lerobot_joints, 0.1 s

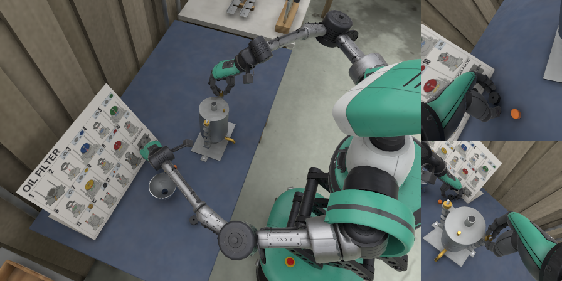R joints 104 54 -79 113 67 -75 52, 555 -139 983, 2 4 -100, 99 16 3, 10, tips 14 34 124, 24 59 125, 6 58 125, -11 43 57, -22 41 51. L joints 80 25 -68 59 72 -54 -8, 700 105 799, 0 0 -100, -80 60 0, 42, tips 15 -18 124, 24 -75 125, 6 -75 125, -10 -40 66, -22 -39 60. Torso joints 184. Base. Camera 320 528 1810, 20 -48 -85, -93 -38 -1
{"right_j1.pos": 103.8, "right_j2.pos": 54.1, "right_j3.pos": -79.2, "right_j4.pos": 113.1, "right_j5.pos": 67.4, "right_j6.pos": -75.0, "right_j7.pos": 52.2, "right_grip.pos": 10, "right_thumb_x.pos": 14.0, "right_thumb_y.pos": 33.5, "right_thumb_z.pos": 124.4, "right_index_x.pos": 23.8, "right_index_y.pos": 58.9, "right_index_z.pos": 125.1, "right_middle_x.pos": 5.8, "right_middle_y.pos": 57.7, "right_middle_z.pos": 125.0, "right_ring_x.pos": -10.5, "right_ring_y.pos": 42.5, "right_ring_z.pos": 56.6, "right_little_x.pos": -21.7, "right_little_y.pos": 41.4, "right_little_z.pos": 51.5, "left_j1.pos": 79.8, "left_j2.pos": 25.2, "left_j3.pos": -67.7, "left_j4.pos": 59.4, "left_j5.pos": 71.8, "left_j6.pos": -53.7, "left_j7.pos": -8.3, "left_grip.pos": 44, "left_thumb_x.pos": 15.2, "left_thumb_y.pos": -17.9, "left_thumb_z.pos": 124.3, "left_index_x.pos": 24.0, "left_index_y.pos": -74.9, "left_index_z.pos": 125.2, "left_middle_x.pos": 6.0, "left_middle_y.pos": -75.4, "left_middle_z.pos": 125.3, "left_ring_x.pos": -9.8, "left_ring_y.pos": -40.3, "left_ring_z.pos": 66.1, "left_little_x.pos": -21.7, "left_little_y.pos": -38.8, "left_little_z.pos": 59.7, "t1.pos": 183.8, "forward.pos": 0.0, "left.pos": 0.0, "turn_left.pos": 0.0}

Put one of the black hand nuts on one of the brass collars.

{"right_j1.pos": 103.8, "right_j2.pos": 54.0, "right_j3.pos": -79.2, "right_j4.pos": 113.0, "right_j5.pos": 67.4, "right_j6.pos": -75.0, "right_j7.pos": 52.2, "right_grip.pos": 0, "right_thumb_x.pos": 14.5, "right_thumb_y.pos": 40.0, "right_thumb_z.pos": 122.5, "right_index_x.pos": 22.9, "right_index_y.pos": 55.5, "right_index_z.pos": 124.2, "right_middle_x.pos": 5.7, "right_middle_y.pos": 53.9, "right_middle_z.pos": 123.1, "right_ring_x.pos": -10.8, "right_ring_y.pos": 42.8, "right_ring_z.pos": 56.5, "right_little_x.pos": -21.3, "right_little_y.pos": 41.4, "right_little_z.pos": 51.4, "left_j1.pos": 79.8, "left_j2.pos": 25.2, "left_j3.pos": -67.7, "left_j4.pos": 59.3, "left_j5.pos": 71.8, "left_j6.pos": -53.7, "left_j7.pos": -8.3, "left_grip.pos": 43, "left_thumb_x.pos": 15.2, "left_thumb_y.pos": -19.3, "left_thumb_z.pos": 124.3, "left_index_x.pos": 24.0, "left_index_y.pos": -73.9, "left_index_z.pos": 125.2, "left_middle_x.pos": 6.0, "left_middle_y.pos": -73.9, "left_middle_z.pos": 125.2, "left_ring_x.pos": -9.8, "left_ring_y.pos": -40.3, "left_ring_z.pos": 65.9, "left_little_x.pos": -21.5, "left_little_y.pos": -39.3, "left_little_z.pos": 59.5, "t1.pos": 183.8, "forward.pos": 0.0, "left.pos": 0.0, "turn_left.pos": 0.0}
